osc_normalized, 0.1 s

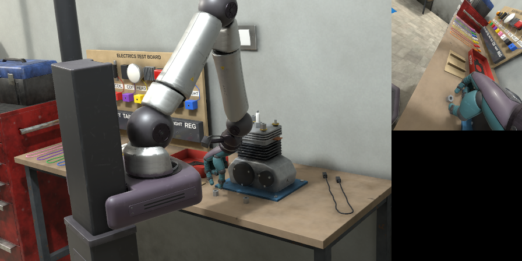R 357 180 842, 0 0 -100, -4 100 0, 16, tips 15 25 124, 15 69 125, 7 43 74, -10 40 66, -21 39 60. Base. Camera -523 -1169 1451, 50 82 -26, 84 -54 -7

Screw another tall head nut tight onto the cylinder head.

[-0.002, 0.011, -0.052, 0.000, 0.000, 0.000, 0.67, 0.000, 0.000, 0.000, 0.000, 0.000, 0.000, 0.000, 0.000, 0.000, 0.000, 0.000, 0.000, 0.000, 0.000, 0.000, 0.000, 0.000, 0.000]
